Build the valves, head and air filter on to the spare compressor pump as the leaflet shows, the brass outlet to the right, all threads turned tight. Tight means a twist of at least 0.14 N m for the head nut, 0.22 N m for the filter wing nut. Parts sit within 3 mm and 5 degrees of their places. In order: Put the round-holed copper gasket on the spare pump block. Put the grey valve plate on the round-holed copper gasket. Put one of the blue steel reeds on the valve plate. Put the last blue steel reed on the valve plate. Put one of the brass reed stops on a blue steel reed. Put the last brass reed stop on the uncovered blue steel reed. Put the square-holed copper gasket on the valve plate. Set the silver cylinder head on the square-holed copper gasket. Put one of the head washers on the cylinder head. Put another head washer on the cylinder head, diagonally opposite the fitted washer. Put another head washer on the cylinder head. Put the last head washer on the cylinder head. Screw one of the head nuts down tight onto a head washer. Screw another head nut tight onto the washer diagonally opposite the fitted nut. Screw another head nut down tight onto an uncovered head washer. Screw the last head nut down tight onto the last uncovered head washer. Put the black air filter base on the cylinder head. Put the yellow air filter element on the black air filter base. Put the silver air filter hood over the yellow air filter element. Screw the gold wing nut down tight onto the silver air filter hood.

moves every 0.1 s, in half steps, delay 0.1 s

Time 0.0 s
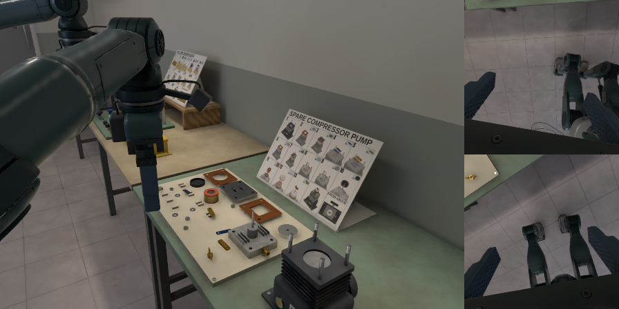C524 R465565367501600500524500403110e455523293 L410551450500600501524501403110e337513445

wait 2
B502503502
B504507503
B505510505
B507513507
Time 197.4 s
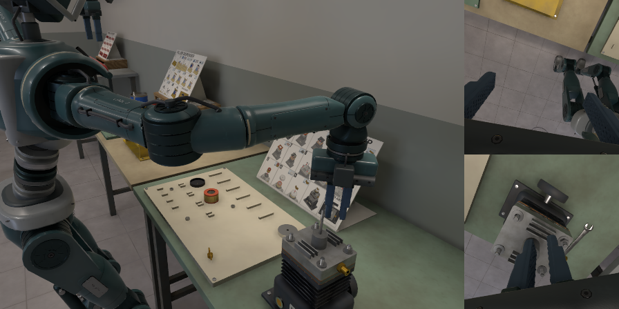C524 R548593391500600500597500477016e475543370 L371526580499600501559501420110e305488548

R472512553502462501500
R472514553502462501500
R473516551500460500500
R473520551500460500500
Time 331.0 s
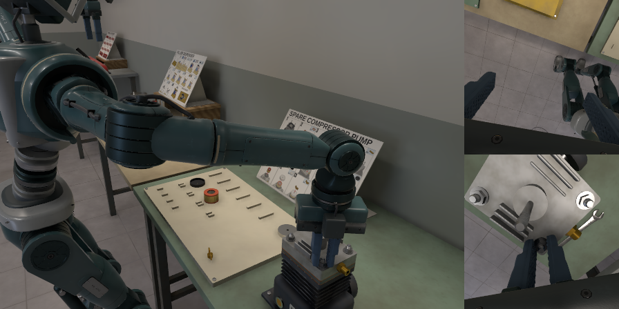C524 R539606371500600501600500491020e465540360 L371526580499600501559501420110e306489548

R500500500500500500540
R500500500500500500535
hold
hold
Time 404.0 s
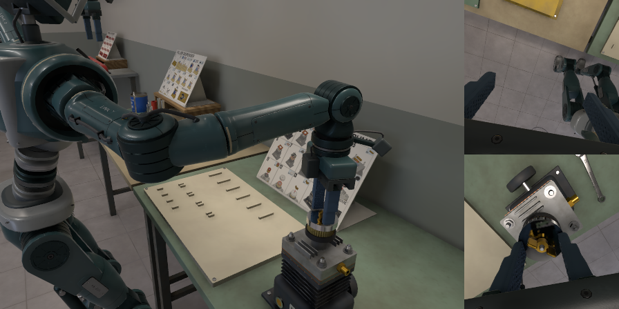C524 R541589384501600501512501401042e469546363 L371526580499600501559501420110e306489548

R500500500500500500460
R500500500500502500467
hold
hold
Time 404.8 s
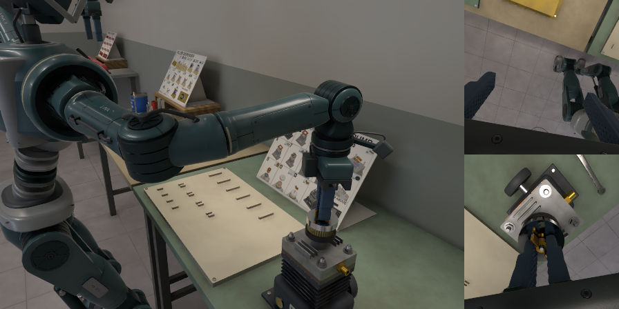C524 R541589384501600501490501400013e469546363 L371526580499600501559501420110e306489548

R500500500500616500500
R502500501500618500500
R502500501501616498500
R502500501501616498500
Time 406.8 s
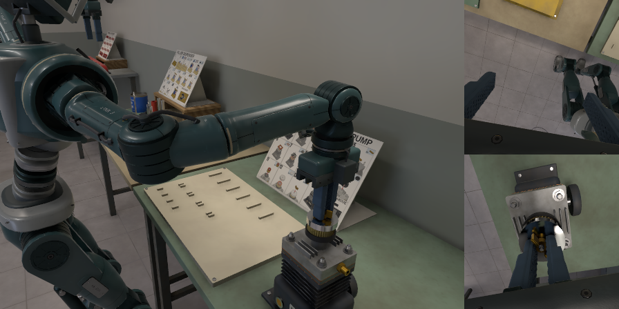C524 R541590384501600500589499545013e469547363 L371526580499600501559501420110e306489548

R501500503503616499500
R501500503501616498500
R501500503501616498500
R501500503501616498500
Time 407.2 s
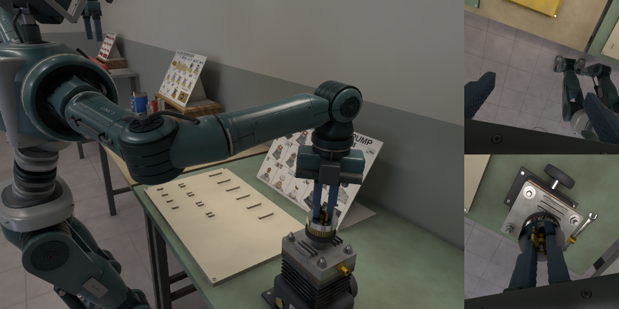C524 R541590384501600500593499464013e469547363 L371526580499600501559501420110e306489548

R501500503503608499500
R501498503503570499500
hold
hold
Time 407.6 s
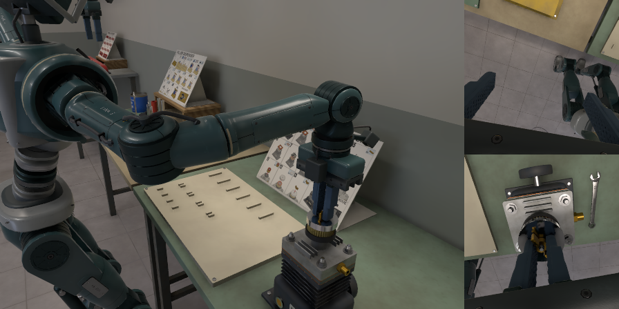C524 R541590384501600500555500417013e469547363 L371526580499600501559501420110e306489548

hold
R501498503501500498529
hold
hold
R501500498
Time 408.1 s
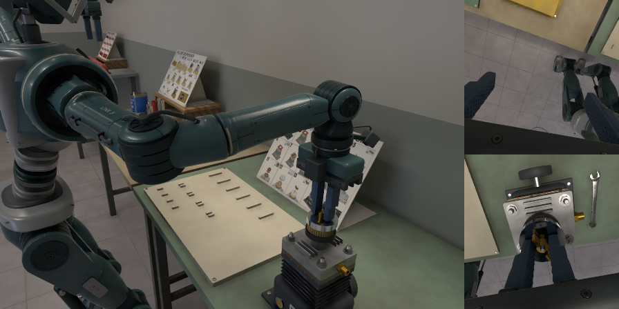C524 R541590385501600500555500416024e469547363 L371526580499600501559501420110e306489548

hold
hold
R500500500499474502500
R500500500499430502500
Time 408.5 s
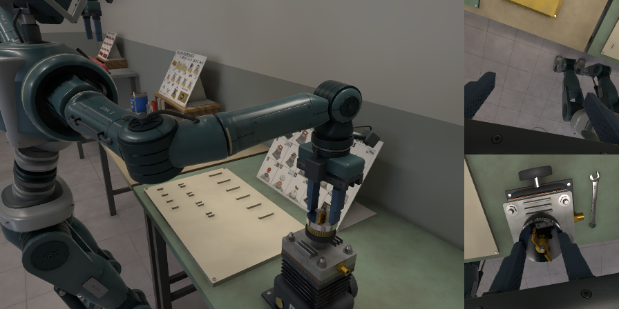C524 R541590384502600501555500416042e469546363 L371526580499600501559501420110e306489548

R500500500500398500500
R500500500500386500500
R500500500500384500500
R500502500500384500500
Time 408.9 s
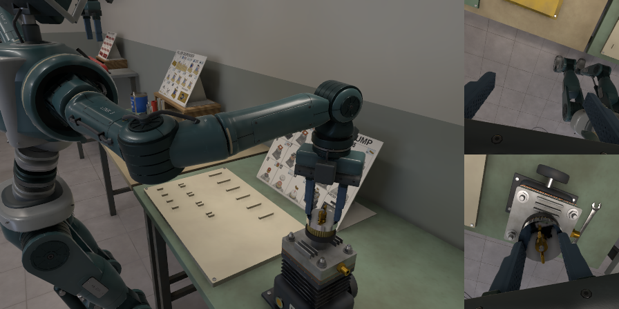C524 R541589384501600501593499464042e469547363 L371526580499600501559501420110e306489548

R500500500498384499500
R500500500498384499500
R500500500498384499500
R500500500500384500500
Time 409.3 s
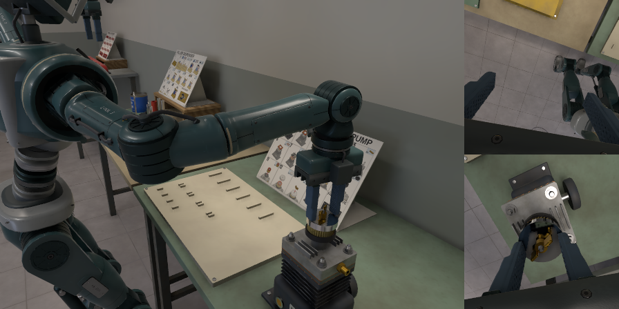C524 R541590384501600501589499545042e469547363 L371526580499600501559501420110e306489548

R500500500499384502500
R500500500499384502500
R500500500498384499500
R500500500500384500500
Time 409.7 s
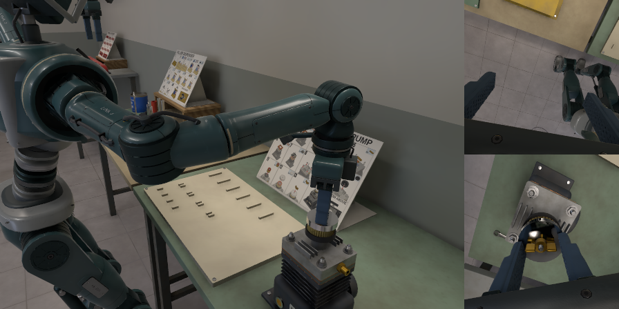C524 R541590384501600501537499593042e469547364 L371526580499600501559501420110e306489548

R500500500500382500500
R502500501500384500500
R500500500498384499500
R500500500500384500500
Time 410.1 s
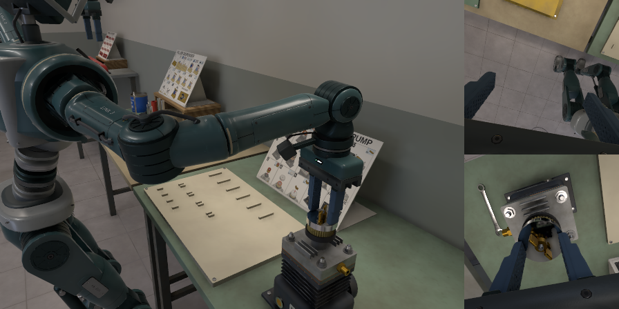C524 R541590384501600501447500585042e469547363 L371526580499600501559501420110e306489548

R500500500500384500500
R500500500500384500500
R500500500497384501500
R500500500497384501500
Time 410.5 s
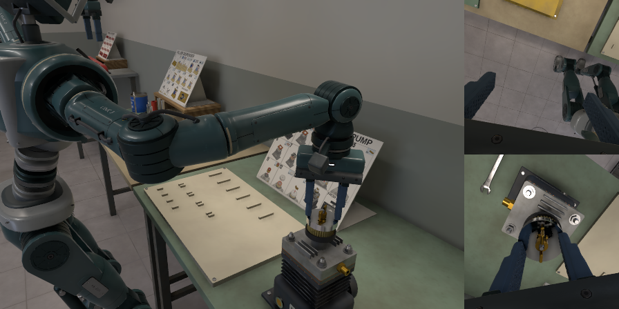C524 R541590384501600501402501518042e469546363 L371526580499600501559501420110e306489548

R500500500500384500500
R500500500500384500500
R498500499499384502500
R500500500499384502500
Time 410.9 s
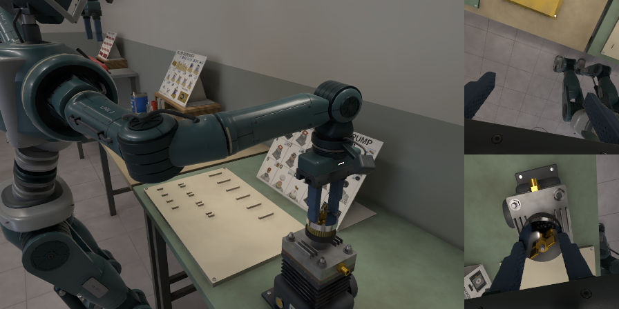C524 R541590384502600501420502440042e469546363 L371526580499600501559501420110e306489548

R500500500500384500500
R500500500500384500500
R500500500498408499500
R500500500500454500500
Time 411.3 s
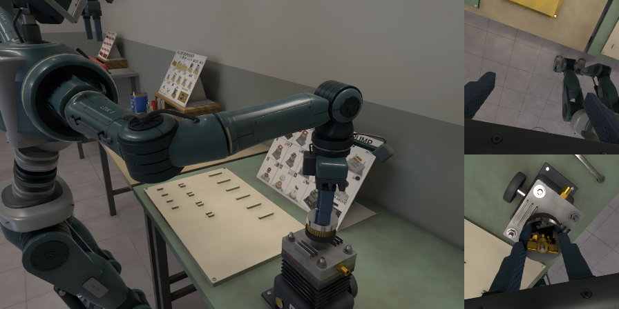C524 R541590384501600501491501400042e469546363 L371526580499600501559501420110e306489548

R500500500500488500500
hold
R500500500
R500500500500500500460
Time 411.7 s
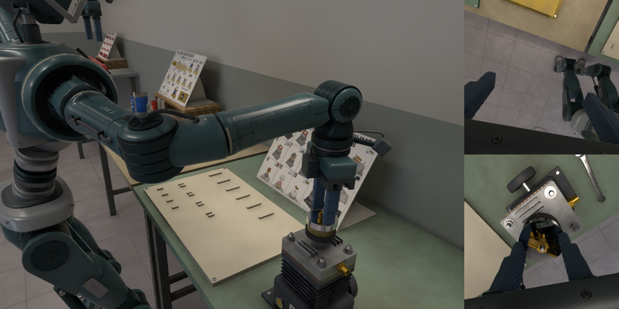C524 R541590384501600501511501401042e469546363 L371526580499600501559501420110e306489548

R500500500500500500460
R500500500500500500462
hold
hold
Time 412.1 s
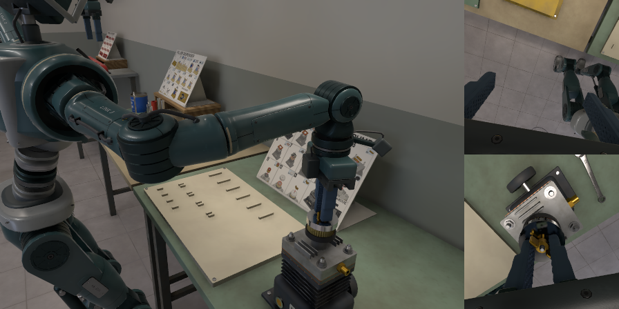C524 R541590384501600501511501401020e469546363 L371526580499600501559501420110e306489548

hold
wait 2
R499500502500524500500
R499500502500568500500
R499500502500604500500
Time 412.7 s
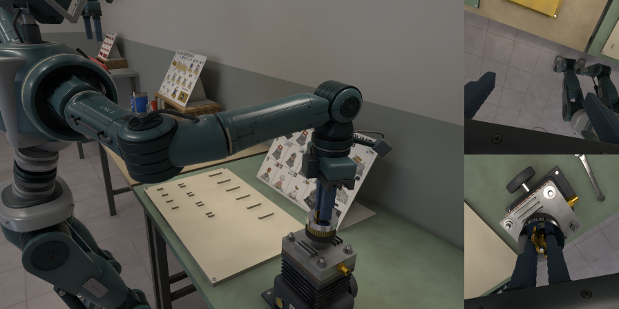C524 R541590384501600501510501401013e469546363 L371526580499600501559501420110e306489548

R499500502500616500500
R499500502502618501500
R499500502503616499500
R501500503503618499500
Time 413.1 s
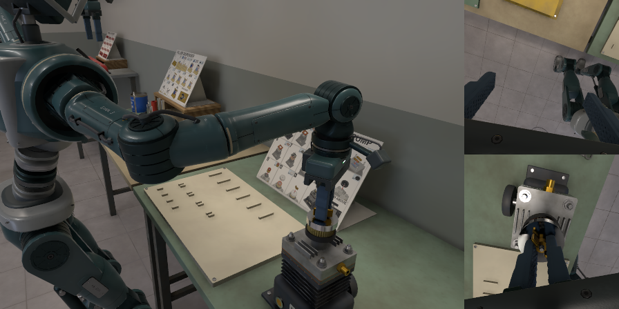C524 R541590384501600500435501424013e469546363 L371526580499600501559501420110e306489548

R501500503503616499500
R501500503503616499500
R501500503503618499500
R501500503501616498500
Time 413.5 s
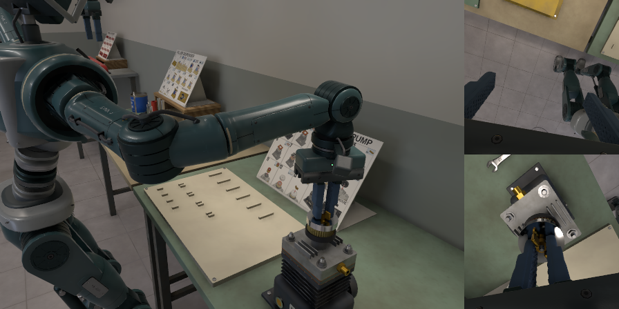C524 R541590384501600500401501486013e469546363 L371526580499600501559501420110e306489548

R501500503501616498500
R501500503501616498500
R501500503501616498500
R501500503501616498500
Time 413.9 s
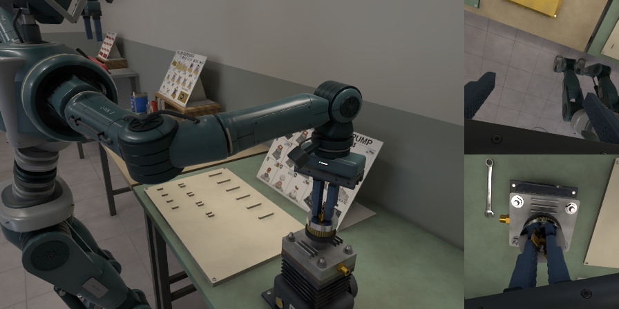C524 R541590384501600500431501572013e469547363 L371526580499600501559501420110e306489548

R501500503501616498500
R501500503501616498500
R501500503501616498500
R502500501501616498500
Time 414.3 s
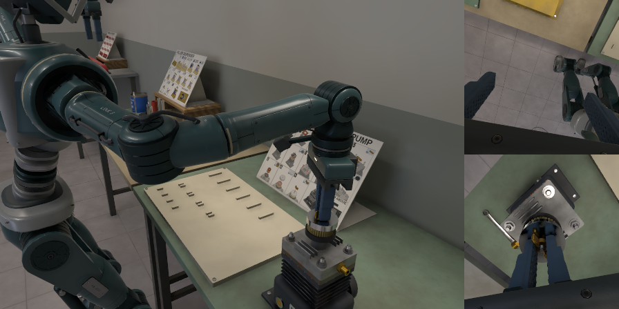C524 R541590384501600500507500600013e469547363 L371526580499600501559501420110e306489548

R502500501501616498500
R502500501501616498500
R502500501501616498500
R502500501501616498500e498492495
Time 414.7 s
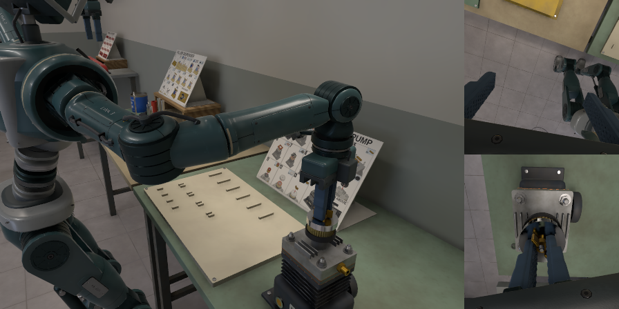C524 R541590384501600500578499563013e469547364 L371526580499600501559501420110e306489548

R502500501501616498500
R502500501501616498500
R502500501501616498500
R500500500501616498500
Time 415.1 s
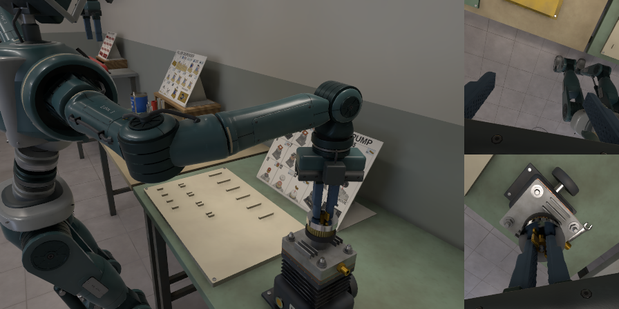C524 R541590384501600500599499485013e469546363 L371526580499600501559501420110e306489548

R500500500501616498500
R499500502501592498500
R499500502501548498500
hold
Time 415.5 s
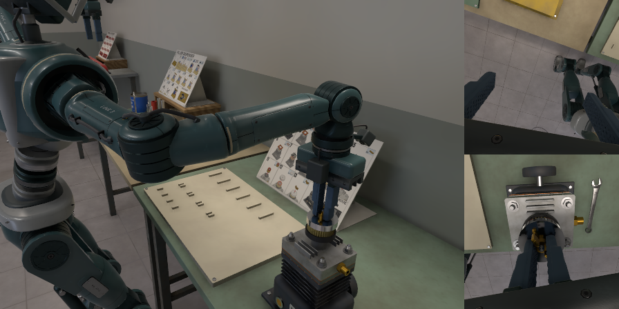C524 R541590384501600500560499420013e469546363 L371526580499600501559501420110e306489548

hold
R499500502502500501529
hold
hold
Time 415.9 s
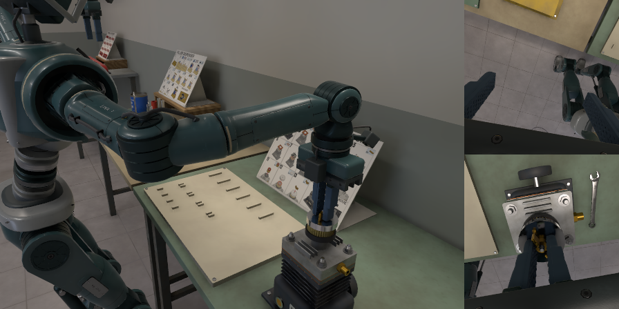C524 R541590384501600501555500417018e469546363 L371526580499600501559501420110e306489548

hold
hold
hold
R500500500500492500500
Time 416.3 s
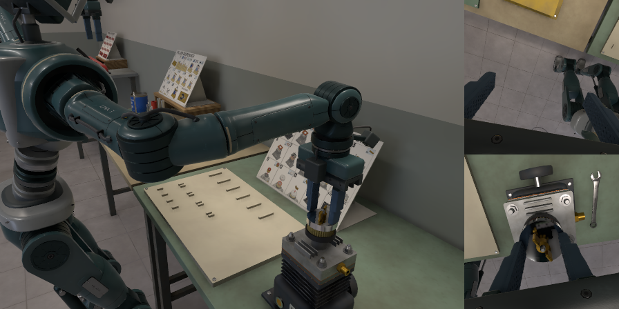C524 R541590384501600501555500417042e469546363 L371526580499600501559501420110e306489548

R500500500498458499500
R500500500498420499500
R500500500499398502500
R501500498499394502500
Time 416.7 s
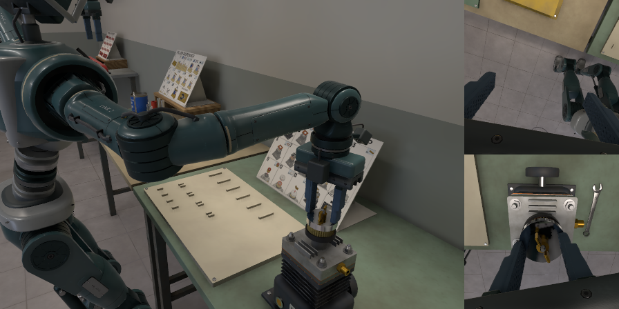C524 R541590385502600501576499435042e469545363 L371526580499600501559501420110e306489548

R500500500500396500500
R500500500500396500500
R500500500498396499500
R502500501498394499500
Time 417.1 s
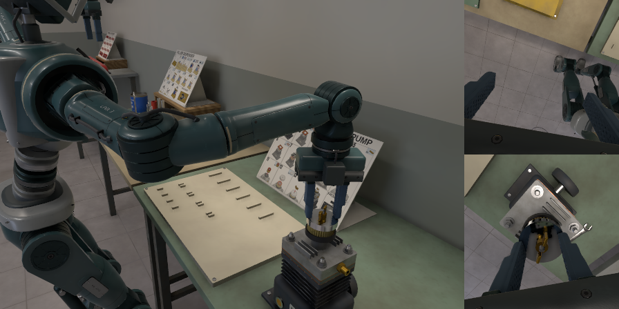C524 R541590384501600501600499495042e469546363 L371526580499600501559501420110e306489548

R500500500500394500500
R500500500500394500500
R500500500500394500500
R500500500497394501500
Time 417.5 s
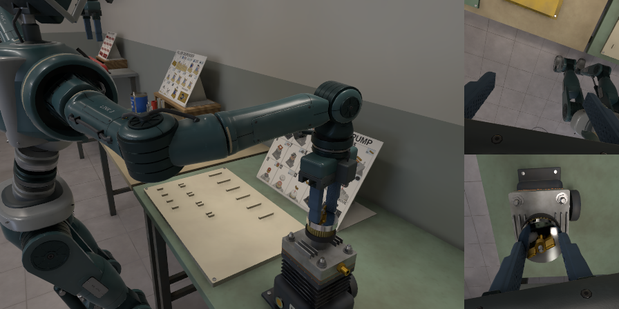C524 R541590384501600501569498572042e469546363 L371526580499600501559501420110e306489548

R500500500498396499500
R500500500500402500500
R500500500500436500500
hold
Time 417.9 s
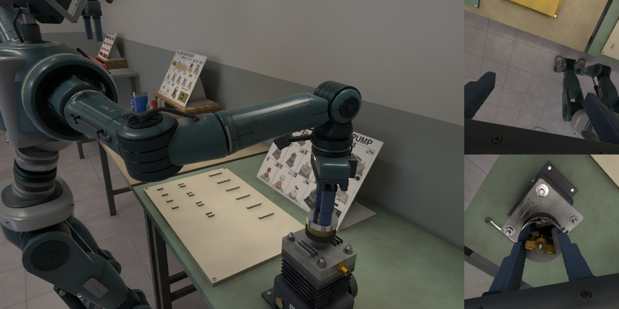C524 R541590384501600501503499600042e469546363 L371526580499600501559501420110e306489548

R500500500
hold
R500500500500500500460
R500500500500500500460
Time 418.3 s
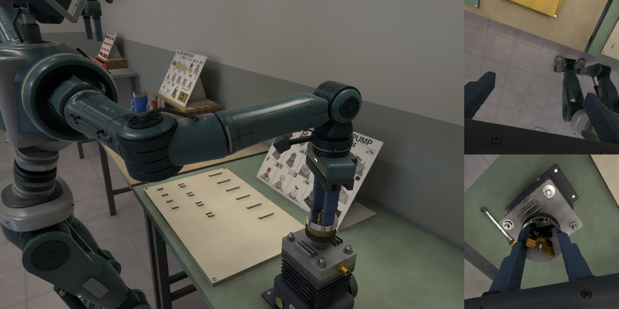C524 R541590384501600501492499600042e469546363 L371526580499600501559501420110e306489548

R500500500500500500463
hold
hold
hold
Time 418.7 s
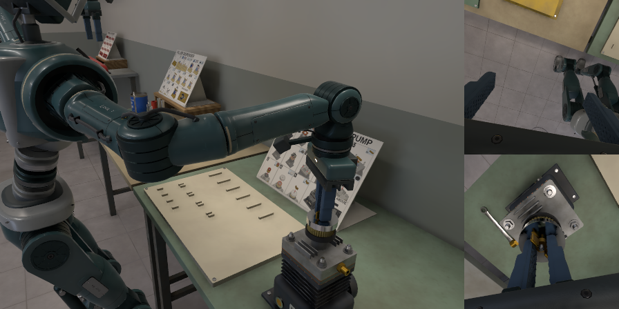C524 R541590384501600501492500600014e469546363 L371526580499600501559501420110e306489548

R501500503500506500500
R501500503500540500500
R499500502500572500500
R499500502500576500500
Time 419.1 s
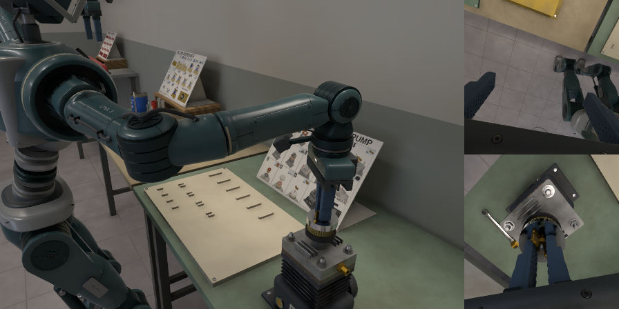C524 R541590384501600501496500600013e469546363 L371526580499600501559501420110e306489548

R501500503502562501500
R501500503502552501500
R501500503500550500500
R501500503501550498500
